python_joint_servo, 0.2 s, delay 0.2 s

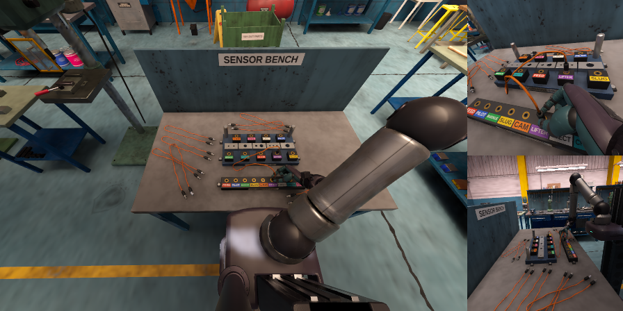R joints 52 45 1 132 -100 -52 67, 330 -50 59, -6 71 -70, 100 1 -8, 3, tips 12 35 125, 16 59 126, 7 46 63, -11 43 56, -22 42 51. Torso joints 751. Base. Head 0 57. Camera 11 153 763, 54 0 -84, 0 -100 0
arm.servo_j([0.913, 0.794, 0.021, 2.295, -1.745, -0.915, 1.173])
arm.gripper.move(0.003)
arm.move_thumb(0.012, 0.035, 0.125)
arm.move_index(0.016, 0.059, 0.126)
arm.move_middle(0.007, 0.046, 0.063)
arm.move_ring(-0.011, 0.043, 0.056)
arm.move_little(-0.022, 0.042, 0.051)
torso.move(0.751)
base.move(0.000, 0.000, 0.000)
head.move(0.000, 1.000)

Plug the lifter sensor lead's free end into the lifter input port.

arm.servo_j([0.914, 0.796, 0.021, 2.294, -1.745, -0.913, 1.170])
arm.gripper.move(0.012)
arm.move_thumb(0.014, 0.029, 0.125)
arm.move_index(0.016, 0.067, 0.125)
arm.move_middle(0.007, 0.044, 0.070)
arm.move_ring(-0.011, 0.041, 0.060)
arm.move_little(-0.022, 0.041, 0.054)
